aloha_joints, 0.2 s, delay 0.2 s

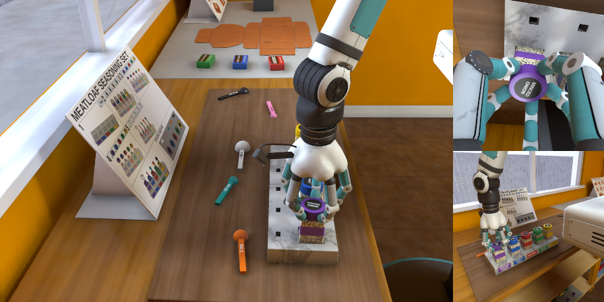R joints -33 36 114 0 30 170, 457 259 119, 0 0 -100, -73 -68 0, 43, tips 0 -31 146, 28 -9 146, 17 23 146, -14 26 146, -30 -8 146. Torso joints 756. Base. Camera 539 928 660, 10 -84 -53, -100 -9 -4
[-0.575, 0.634, 1.994, 0.007, 0.516, 2.962, 0.27, 0.000, -0.031, 0.146, 0.028, -0.009, 0.146, 0.017, 0.023, 0.146, -0.014, 0.026, 0.146, -0.030, -0.008, 0.146, 0.756, 0.000, 0.000, 0.000]

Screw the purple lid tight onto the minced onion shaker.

[-0.574, 0.634, 1.993, 0.007, 0.515, 2.965, 0.34, 0.000, -0.035, 0.146, 0.032, -0.009, 0.146, 0.024, 0.024, 0.146, -0.017, 0.029, 0.146, -0.034, -0.010, 0.146, 0.756, 0.000, 0.000, 0.000]
